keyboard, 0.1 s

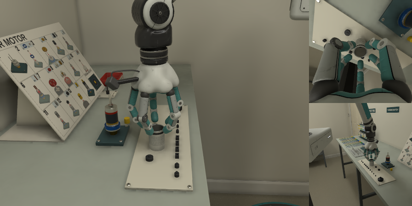R -4 289 560, 0 100 1, 48 -1 88, 48, tips 0 -32 147, 30 -10 146, 19 26 146, -18 25 146, -30 -10 146. Camera 1212, -1 39 92, 100 3 0

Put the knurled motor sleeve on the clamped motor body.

> f6
